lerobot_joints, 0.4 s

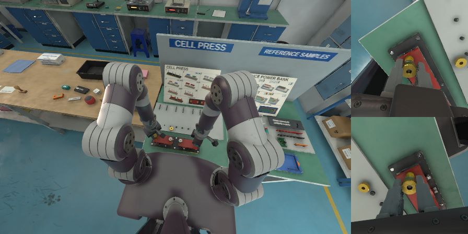R joints -26 23 30 126 -20 1 -27, 283 -81 915, 0 0 -100, -96 29 0, 25. L joints 1 10 47 121 -21 1 69, 286 196 914, 1 1 -100, 76 -66 0, 25. Torso joints 771. Base. Camera 10 12 1632, 52 9 -85, 16 -99 0
{"right_j1.pos": -26.0, "right_j2.pos": 22.7, "right_j3.pos": 30.3, "right_j4.pos": 126.5, "right_j5.pos": -20.3, "right_j6.pos": 0.6, "right_j7.pos": -26.7, "right_grip.pos": 27, "left_j1.pos": 1.4, "left_j2.pos": 10.0, "left_j3.pos": 47.3, "left_j4.pos": 121.0, "left_j5.pos": -21.2, "left_j6.pos": 1.1, "left_j7.pos": 68.9, "left_grip.pos": 27, "t1.pos": 771.2, "forward.pos": 0.0, "left.pos": 0.0, "turn_left.pos": 0.0}

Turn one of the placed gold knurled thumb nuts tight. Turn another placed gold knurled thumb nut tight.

{"right_j1.pos": -25.7, "right_j2.pos": 22.5, "right_j3.pos": 30.5, "right_j4.pos": 126.5, "right_j5.pos": 6.5, "right_j6.pos": 0.3, "right_j7.pos": -1.0, "right_grip.pos": 20, "left_j1.pos": 1.5, "left_j2.pos": 10.6, "left_j3.pos": 46.8, "left_j4.pos": 121.6, "left_j5.pos": -46.3, "left_j6.pos": 0.2, "left_j7.pos": 40.0, "left_grip.pos": 20, "t1.pos": 771.3, "forward.pos": 0.0, "left.pos": 0.1, "turn_left.pos": 0.0}
